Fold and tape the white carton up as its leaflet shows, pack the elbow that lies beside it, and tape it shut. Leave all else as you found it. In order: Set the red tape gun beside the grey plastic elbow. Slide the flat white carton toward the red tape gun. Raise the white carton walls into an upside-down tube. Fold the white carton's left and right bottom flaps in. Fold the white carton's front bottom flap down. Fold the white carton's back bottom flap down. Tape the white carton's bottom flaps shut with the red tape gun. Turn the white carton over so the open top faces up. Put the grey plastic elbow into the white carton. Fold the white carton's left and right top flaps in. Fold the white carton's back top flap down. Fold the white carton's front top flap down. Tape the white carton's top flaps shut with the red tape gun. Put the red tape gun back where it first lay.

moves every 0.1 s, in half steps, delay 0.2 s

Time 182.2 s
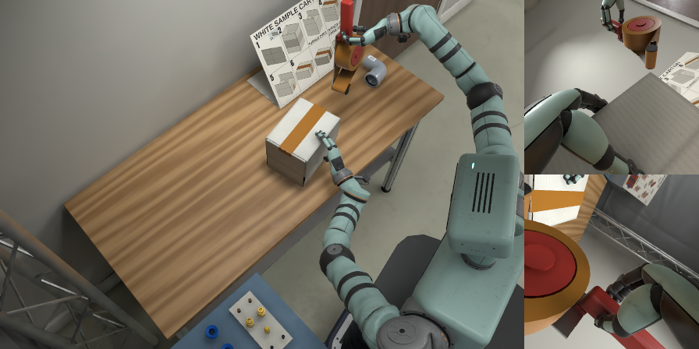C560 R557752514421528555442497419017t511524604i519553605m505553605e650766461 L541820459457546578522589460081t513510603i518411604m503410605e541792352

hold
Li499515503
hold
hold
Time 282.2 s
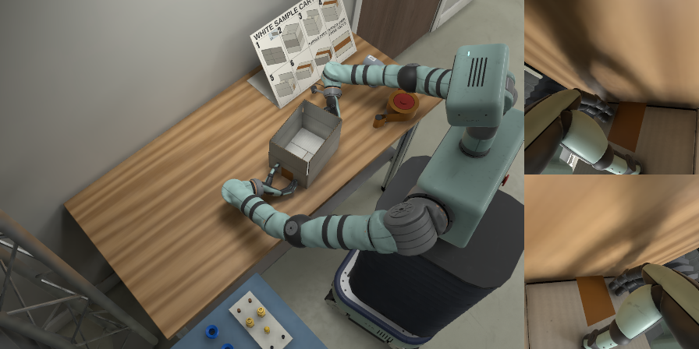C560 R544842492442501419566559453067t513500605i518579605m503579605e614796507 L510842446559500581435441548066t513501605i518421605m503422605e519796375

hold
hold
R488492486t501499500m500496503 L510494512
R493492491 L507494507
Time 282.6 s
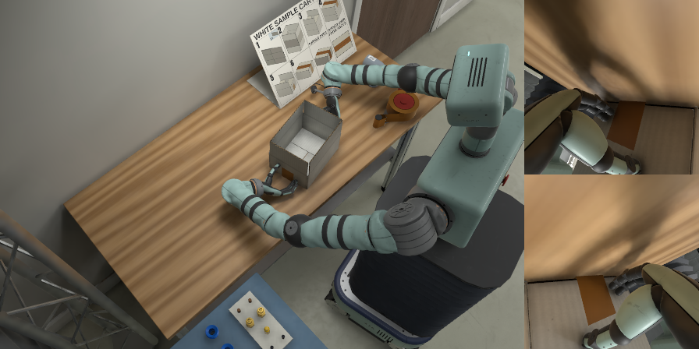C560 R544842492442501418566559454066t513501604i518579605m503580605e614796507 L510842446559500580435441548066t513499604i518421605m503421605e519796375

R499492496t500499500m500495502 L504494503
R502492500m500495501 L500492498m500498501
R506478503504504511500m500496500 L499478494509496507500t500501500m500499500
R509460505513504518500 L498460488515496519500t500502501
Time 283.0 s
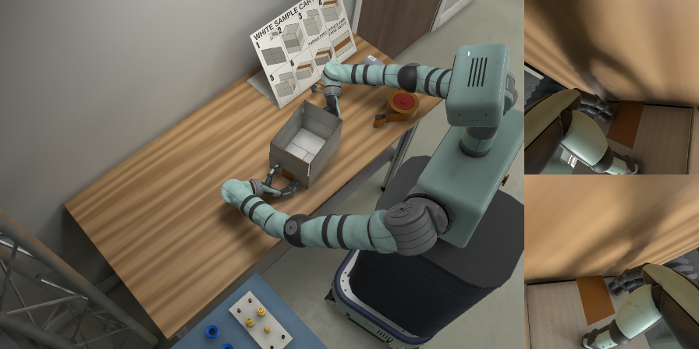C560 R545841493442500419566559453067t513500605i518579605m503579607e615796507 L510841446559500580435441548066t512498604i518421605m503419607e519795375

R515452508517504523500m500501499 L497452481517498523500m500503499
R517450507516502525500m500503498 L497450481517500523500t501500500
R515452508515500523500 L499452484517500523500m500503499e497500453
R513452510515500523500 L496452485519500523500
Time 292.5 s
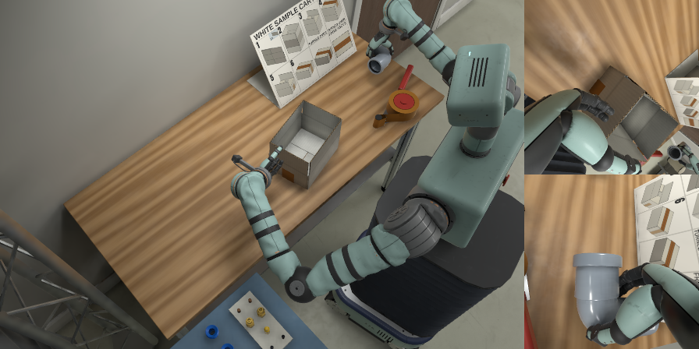C560 R602823558543590499410543500050t513509605i517573605m504569605e653800514 L505799438558499581507400494066t513500604i518421605m503422606e518793338

R456430443498532500500e498452528
R451444436498534500500e488458522
R446454431498536500500e482458522
R442460428498536502500e475458520
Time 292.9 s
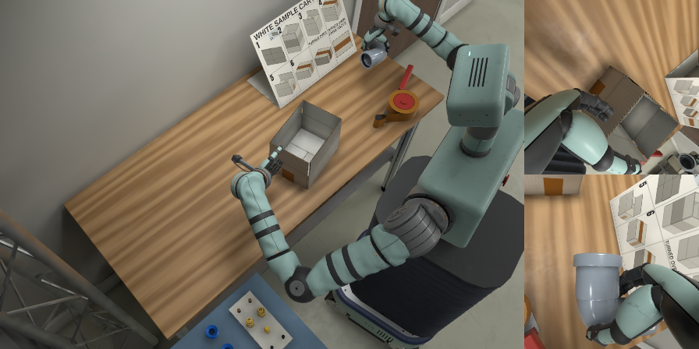C560 R593807547543590490412544520050t513509605i517573605m504569605e654790521 L505799438558499581507400494066t513500604i518421605m503422606e518793338

R441462426498534502500e467458517
R441462426498534502500e459456516
R441464426500536502500e451456513
R443470424500536500500e446458510
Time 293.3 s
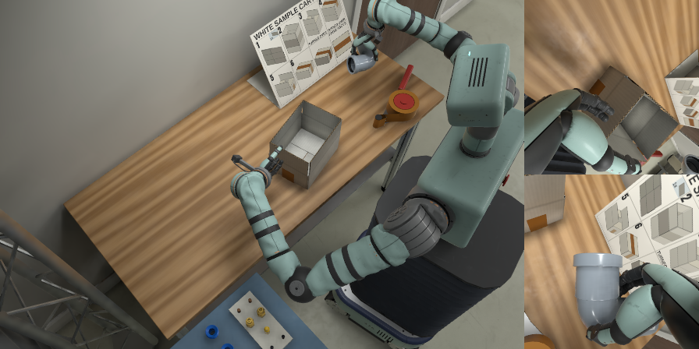C560 R579799531539590479421544542050t513509605i517572605m504569605e650780525 L505799438558499581507400494066t513500604i518421605m503422606e518793338

R441476422498534500500e439462505
R439484422498532502500e434468498
R439490422500532502500e430472493
R442494420500532502500e427474487
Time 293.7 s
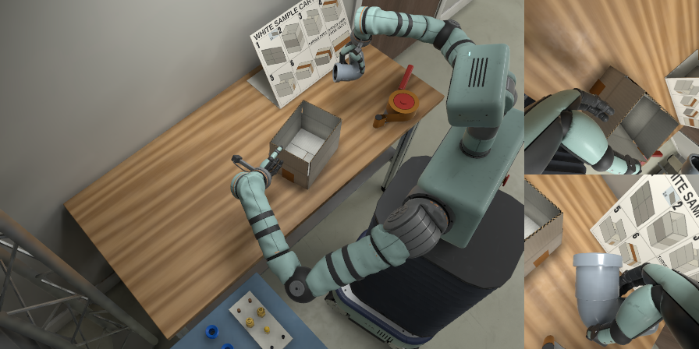C560 R566794514532590470435544561050t513509605i517572605m504569605e638771527 L505799438558499581507400494066t513500604i518421605m503422606e518793338

R442494420498532502500e426476482
R441494422500532502500e423474476
R443496422500532502500e422474470
R443494422500532502500e423474464
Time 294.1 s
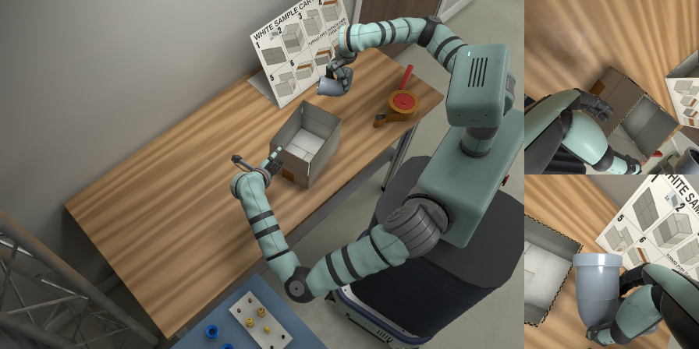C560 R552793497524590462451544575050t513509605i517572605m505569605e622764525 L505799438558499581507400494066t513500604i518421605m503422606e518793338

R441494422500534502500e422476455
R442494420500532502500e423464450
R444496420500532502500e428458444
R449496427500530502500e436460443
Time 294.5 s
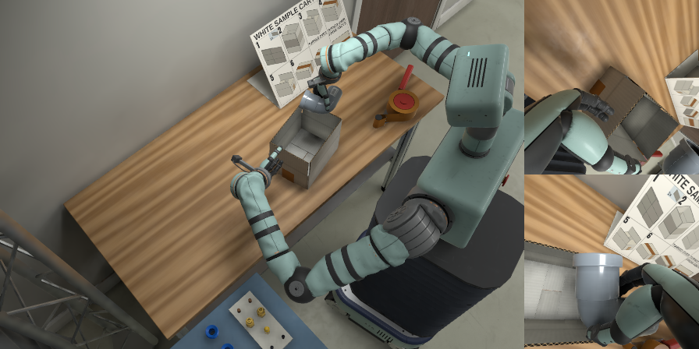C560 R538793479514590458472544585049t513509605i517572605m505569605e605757517 L505799438558499581507400494066t513500604i518421605m503422606e518793338

R468494457500518502500e463476464
R492496487e488494488
hold
hold
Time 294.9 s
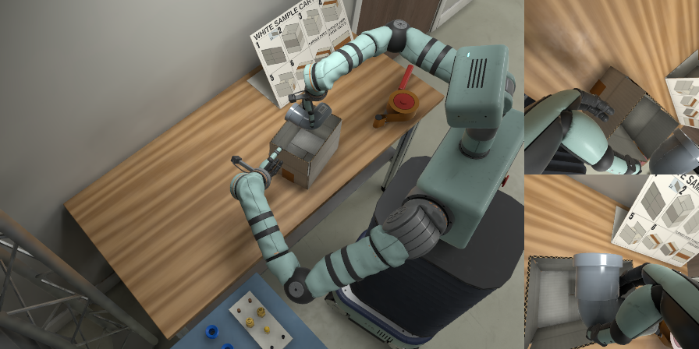C560 R529793466506590457487544589049t513509605i517572605m505569605e592749506 L504799437558499581507400494066t513500604i518421605m503422606e518793338

hold
hold
R502496500
R504496503t502522496i501487499m498490498
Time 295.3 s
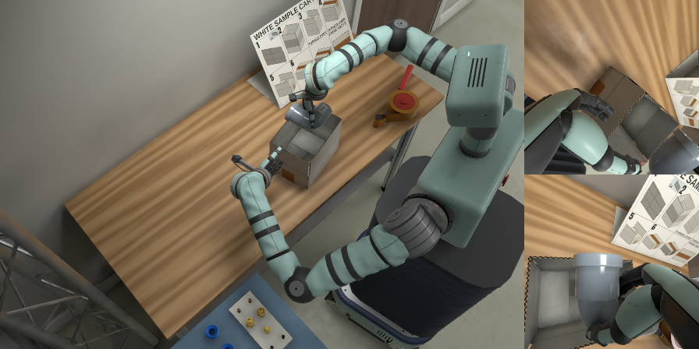C560 R529793467506590456486544589049t513509605i517572605m505569605e592749506 L505799438558499581507400494066t513500604i518421605m503422606e518793338

hold
hold
hold
hold
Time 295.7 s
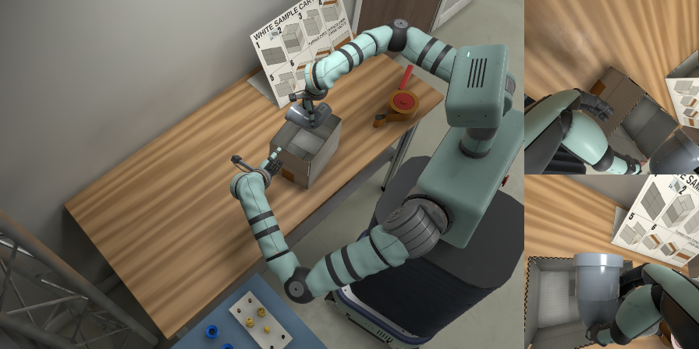C560 R529793467506590456486544589050t513509604i517572605m504569605e592749506 L505799438558499581507400494066t513500604i518421605m503422606e518793338

R502526500
R502554500
R502562500
R502562502e499554494
R502564502e503558494
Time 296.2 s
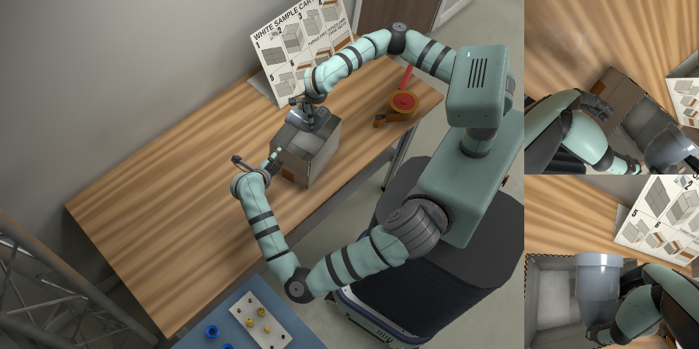C560 R529799467506590456487544589050t513509604i517572605m504569605e592753506 L505799438558499581507400494066t513500604i518421605m503422606e518793338

R502566498e503556492
R504566499e504552490
R504566499e506550489
R502566498e506550487
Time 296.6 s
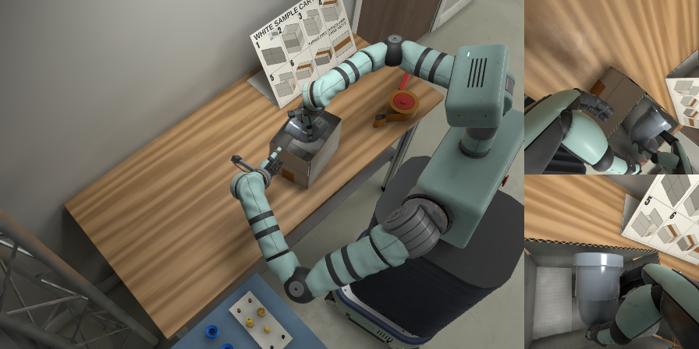C560 R528814467506590456486544589050t514509604i517572605m503569605e593764505 L505799438558499581507400494066t513500604i518421605m503422606e518794338

R502566500
R504566501
R504564501 L502496500
R502546498
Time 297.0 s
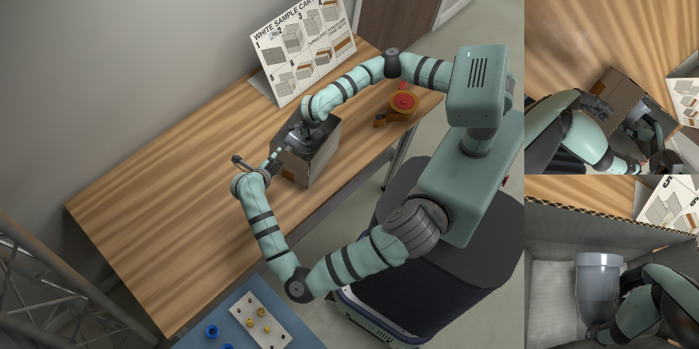C560 R528830467506590456486544589050t514509604i517572605m503569605e594775502 L505799438558499581507400494066t513500604i518421605m503422606e518793338

R502524500
R504516501t500523496m499491499
R504514501
R502508500
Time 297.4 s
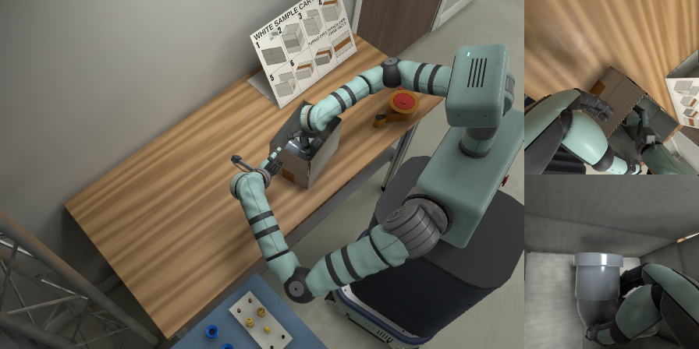C560 R528841467506590456486544589050t514509604i517572605m503569605e595781500 L505799438558499581507400494066t513500604i518421605m503422606e518793338

hold
hold
R504496501
Rt501527495i501485499m499489498
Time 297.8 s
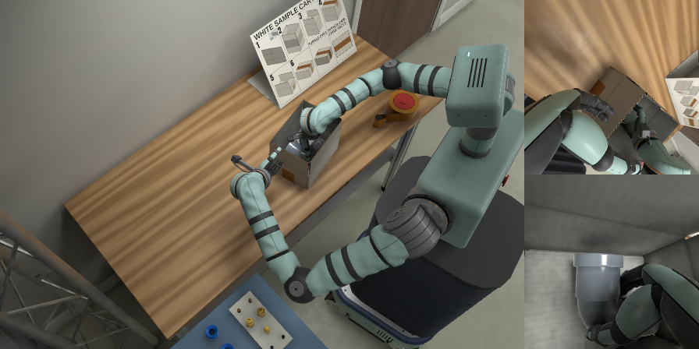C560 R528843467506590456486544589050t513509604i517572605m503570605e595783499 L505799438558499581507400494066t513500604i518421605m503422606e518793338

R504498501t502534491i501480497m499486497
R502500500t502527495i501484499m500489498
R502500500t501509500i500495500m500496500
Rt500499500i500501500m500501500
Rt500499500i500502500m499502500
Rt500499500i500502500m499502500
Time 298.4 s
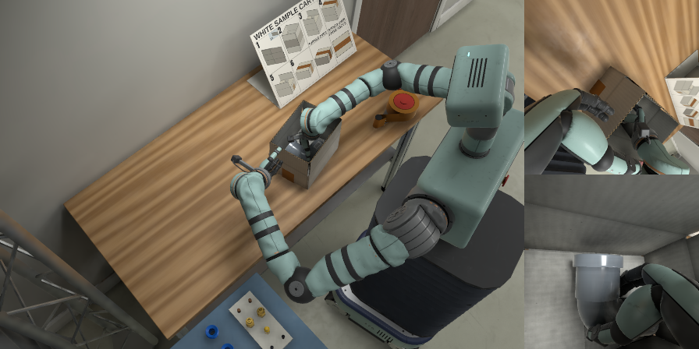C560 R528844467506590456486544589050t512508605i517572605m504570605e595783499 L505799438558499581507400494066t513500604i518421605m503422606e518793338

Rt500498500i500502500m500502500
Rt500494500i500506500m500506500
Rt500493500i501507500m500507500
Ri501504500
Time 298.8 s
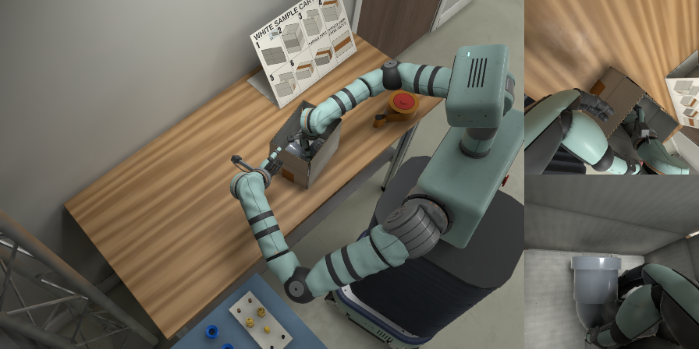C560 R528844467506590456486544589055t512506605i517574605m503572605e595783499 L505799438558499581507400494066t513500604i518421605m503422606e518793338

Rt501498500
Ri500499500
hold
R502492500i500499500
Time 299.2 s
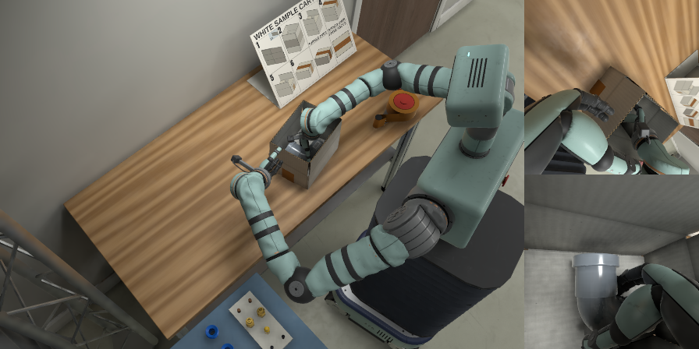C560 R528844467506590456486544589068t512499605i518580605m503579605e595783499 L505799438558499581507400494066t513500604i518421605m503422606e518793338

R504462501
R504430501
R504418501
R504416501
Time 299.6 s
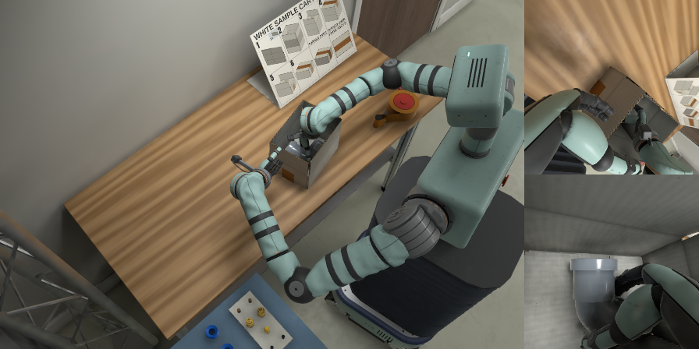C560 R528840467506590456486544589067t513500605i518579605m503579605e595781500 L505799438558499581507400494066t513500604i518421605m503422606e518793338

R502416500
R502416500e491452509
R502416500e493452507
R504416501e493446505
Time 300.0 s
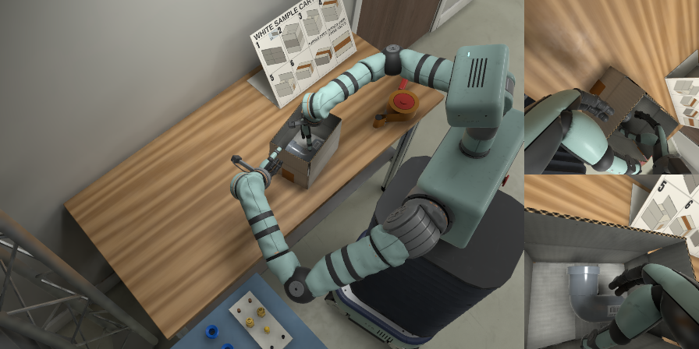C560 R529823467505590457486544589067t513500605i518579605m503579605e594770504 L505799438558499581507400494066t513500604i518421605m503422606e518793338

R504416501e493442503
R506420503498498500500t500502500i500498500m500497500e495448503
R512444516501486506500t500508500i500492500m500492500
R519470531504474513500t500512500i500489500m500488500
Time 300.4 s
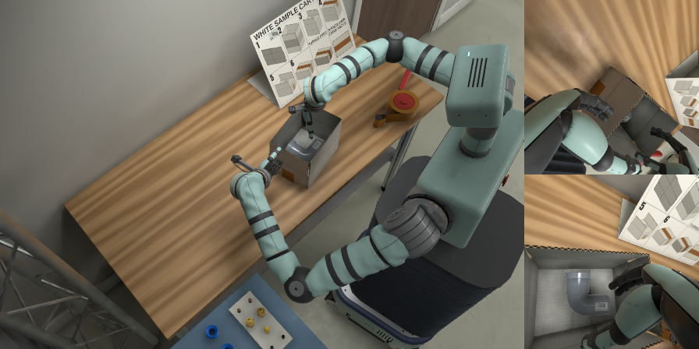C560 R529805467505590456486544589067t513500605i518579605m503579605e593758506 L505799438558499581507400494066t513500604i518421605m503422606e518793338

R522482538504468515500t500511500i500489500m500488500
R524482540504466515500t500509500i500496500m500495500
R524482538504466515500t499503500i500495500m500496500
R523484536504466515500t499503500
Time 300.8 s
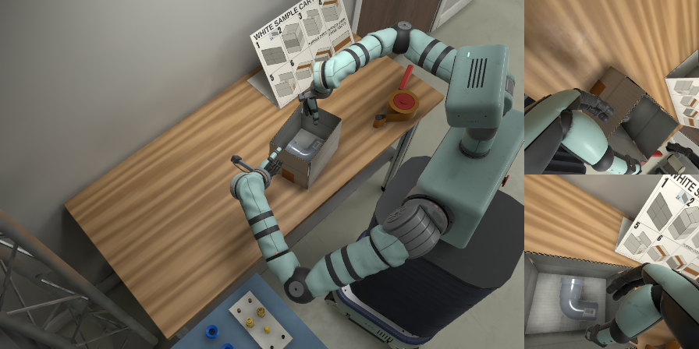C560 R532796473505591459468540586046t513510605i518568606m503567605e599756512 L505799438558499581507400494066t513500604i518421605m503422606e518793338

R523484536503468517500t500502500e547540523
R524482538503468517500t501511498i500493499m500495499e549542522
R524482538504466515500t500502500i500498500m500499500
R523484536504466515500t500499500i500501500
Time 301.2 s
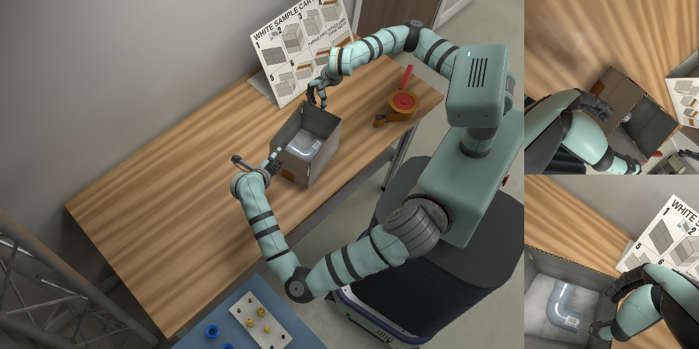C560 R536793481504593463443533575037t513514605i518564606m503564605e609763519 L505799438558499581507400494066t513500604i518421605m503422606e518793338

R523484536503468517500
R522484538505468517500m500501500
R522482538506468515500
R525482536504466515500t500499500
